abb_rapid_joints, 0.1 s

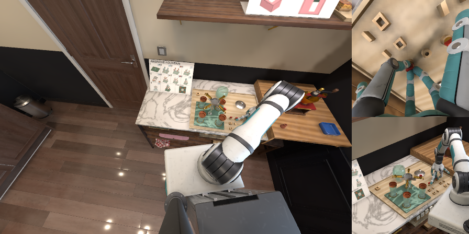R joints 55 67 72 0 41 -39, 428 -520 899, 0 0 -100, 96 -27 0, 11, tips 0 -13 146, 113 -37 129, 8 12 146, -8 11 147, -113 -36 129. Torso joints 862. Base. Camera 9 175 1792, 50 -6 -86, -13 -99 0
MoveAbsJ [54.8,67.1,71.8,0.0,41.2,-38.9], vmax, fine, tool0;
g_MoveTo 11.4;
Set_thumb [0.0,-13.4,146.4];
Set_index [113.0,-36.6,129.0];
Set_middle [8.3,11.7,146.4];
Set_ring [-8.0,10.8,146.7];
Set_little [-112.8,-36.5,128.9];
Set_torso [861.7];
Set_base [0.0,0.0,0.0];

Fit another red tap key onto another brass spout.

g_MoveTo 0.0;
Set_thumb [0.0,-8.5,146.5];
Set_index [112.7,-36.7,129.2];
Set_middle [5.7,8.2,146.4];
Set_ring [-5.1,6.9,146.7];
Set_little [-112.1,-36.2,129.7];
Set_base [0.0,-0.1,0.0];
